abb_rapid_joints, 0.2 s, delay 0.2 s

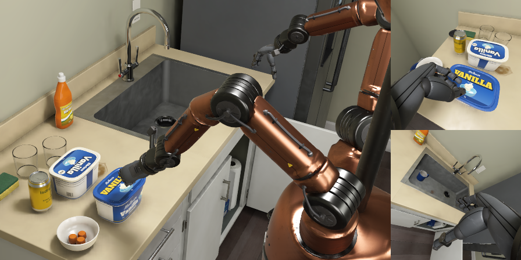R joints -37 -8 -58 120 -55 27 38, 399 -404 346, 0 -1 -100, 90 -43 0, 81, tips 13 -10 103, 18 89 104, 3 90 105, -11 90 102. L joints -11 47 -15 103 26 -11 35, 607 116 168, 32 -59 -74, -66 -70 28, 3, tips 13 -33 104, 17 -56 105, 3 -42 105, -11 -42 102. Torso joints 289. Camera -24 1171 1138, 32 -77 -55, -90 -43 7
T_ROB_R: MoveAbsJ [-37.2,-7.8,-57.9,120.2,-55.4,26.6,38.1], vmax, fine, tool0;
T_ROB_R: g_MoveTo 80.6;
T_ROB_R: Set_thumb [12.5,-10.3,103.3];
T_ROB_R: Set_index [17.7,89.0,104.3];
T_ROB_R: Set_middle [3.3,89.6,105.3];
T_ROB_R: Set_ring [-10.5,89.9,102.2];
T_ROB_L: MoveAbsJ [-11.2,47.3,-14.6,103.2,26.4,-10.9,35.4], vmax, fine, tool0;
T_ROB_L: g_MoveTo 3.4;
T_ROB_L: Set_thumb [12.9,-33.0,104.4];
T_ROB_L: Set_index [17.4,-56.2,104.9];
T_ROB_L: Set_middle [3.1,-41.7,105.3];
T_ROB_L: Set_ring [-10.7,-42.1,102.1];
Set_torso [289.1];

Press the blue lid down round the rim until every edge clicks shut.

T_ROB_L: MoveAbsJ [-22.4,53.8,-29.1,94.8,19.9,-0.9,23.0], vmax, fine, tool0;
T_ROB_L: g_MoveTo 0.0;
T_ROB_L: Set_thumb [13.0,-36.6,104.5];
T_ROB_L: Set_index [17.4,-53.4,104.9];
T_ROB_L: Set_middle [4.1,-41.7,105.4];
T_ROB_L: Set_ring [-10.7,-41.4,102.1];
